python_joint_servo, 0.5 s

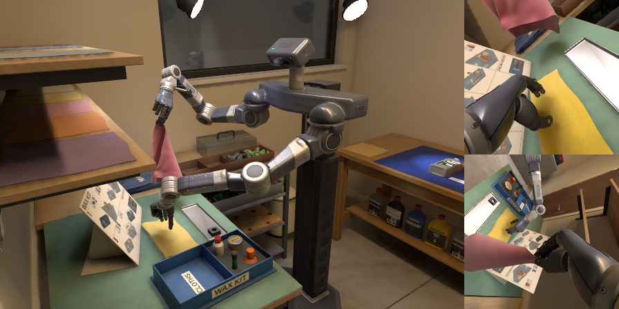R joints 66 87 -41 81 102 -97 -67, 499 -349 1218, 48 -10 -87, 20 98 0, 0, tips 16 41 125, 24 51 126, 7 49 126, -10 43 56, -22 42 51. L joints -10 71 -70 25 100 -62 -68, 591 -120 865, 1 -3 -100, -1 100 -3, 52, tips 15 -13 124, 23 -81 126, 6 -80 125, -10 -40 66, -22 -39 59. Torso joints 591. Base. Camera 955 988 1576, -49 -80 -35, -85 53 -3
right.servo_j([1.146, 1.521, -0.710, 1.420, 1.777, -1.696, -1.176])
right.gripper.move(0.000)
right.move_thumb(0.016, 0.041, 0.125)
right.move_index(0.024, 0.051, 0.126)
right.move_middle(0.007, 0.049, 0.126)
right.move_ring(-0.010, 0.043, 0.056)
right.move_little(-0.022, 0.042, 0.051)
left.servo_j([-0.175, 1.245, -1.215, 0.429, 1.740, -1.081, -1.190])
left.gripper.move(0.052)
left.move_thumb(0.015, -0.013, 0.124)
left.move_index(0.023, -0.081, 0.126)
left.move_middle(0.006, -0.080, 0.125)
left.move_ring(-0.010, -0.040, 0.066)
left.move_little(-0.022, -0.039, 0.059)
torso.move(0.591)
base.move(0.000, 0.000, 0.000)

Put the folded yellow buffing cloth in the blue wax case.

right.servo_j([1.134, 1.569, -0.690, 1.380, 1.795, -1.717, -1.168])
right.move_thumb(0.016, 0.057, 0.119)
right.move_index(0.022, 0.043, 0.123)
right.move_middle(0.005, 0.040, 0.121)
left.servo_j([-0.174, 1.245, -1.214, 0.431, 1.739, -1.081, -1.190])
left.move_index(0.023, -0.080, 0.126)
torso.move(0.572)
